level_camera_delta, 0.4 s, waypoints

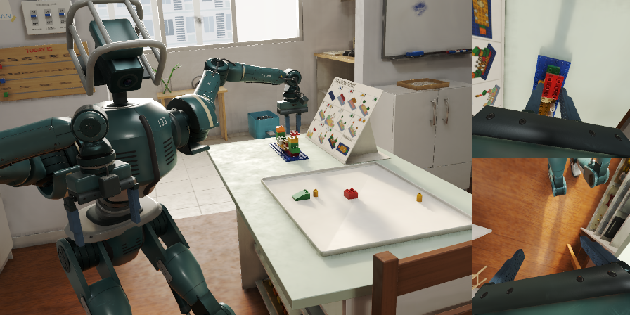R -275 376 776, 0 100 0, 72 0 70, 110. L 194 448 1686, 0 100 0, -98 0 -20, 31. Base. Camera 558, -2 31 95, 100 7 0

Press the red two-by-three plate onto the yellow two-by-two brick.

R500500500 L500507499500500500470 B500500500
